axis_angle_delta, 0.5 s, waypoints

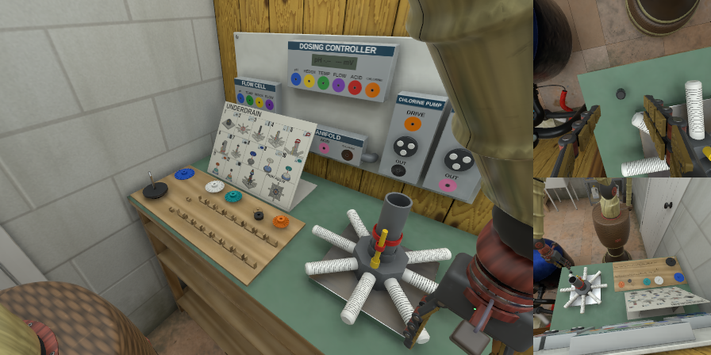R 379 -498 125, 1 0 -100, 37 93 0, 68. Base. Camera 112 -348 571, 73 39 -56, 45 -89 -3

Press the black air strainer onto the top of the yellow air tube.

position: -0.3 -0.1 -2.6; rotation: -0.70 0.07 -0.71 0.9
